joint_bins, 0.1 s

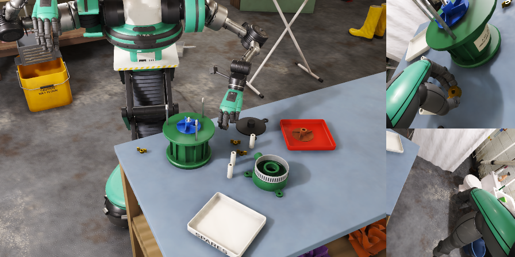R joints 80 73 -24 127 -92 110 -135, 362 -283 1241, 1 -1 -100, 100 0 1, 96, tips 15 -12 123, 21 106 124, 4 106 125, -13 107 122, -28 104 102. L joints -2 61 -1 122 61 -61 -1, 428 278 894, 0 0 -100, -87 49 0, 18, tips 15 -29 124, 24 -63 126, 6 -61 125, -10 -41 58, -21 -41 53. Torso joints 282. Base. Camera 1574 -7 1782, -78 11 -61, 13 99 1

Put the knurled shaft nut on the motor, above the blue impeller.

128 128 128 128 128 128 128 255 128 128 128 128 128 128 128 128 128 128 128 128 128 128 128 145 129 120 121 143 119 111 8 128 128 128 128 128 128 128 128 128 127 127 127 128 128 128 128 128 128 128
